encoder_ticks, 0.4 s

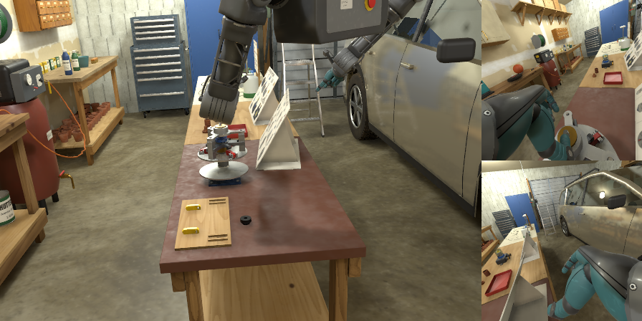R joints 91 93 -146 122 164 59 2, 393 -492 316, 66 15 -73, 23 -97 1, 44, tips 15 6 125, 15 87 126, 7 44 74, -10 41 66. L joints 17 9 -48 90 -11 -55 63, 540 -34 266, 17 -27 -95, -99 -6 -16, 31, tips 16 -15 107, 16 -79 108, 6 -43 74, -10 -40 66. Torso joints 658. Base. Camera -783 1052 704, 70 -63 -34, -68 -73 -6
3083,3103,384,3435,3914,2723,2068,44,15,6,125,15,87,126,7,44,74,-10,41,66,2244,2154,1507,3074,1926,1418,2766,31,16,-15,107,16,-79,108,6,-43,74,-10,-40,66,658,0,0,2048

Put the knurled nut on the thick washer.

3083,3103,384,3435,3914,2724,2068,44,15,6,125,15,87,126,7,44,74,-10,41,65,2247,2156,1510,3090,1934,1401,2757,31,16,-15,107,16,-79,109,6,-44,74,-10,-40,65,658,0,0,2048
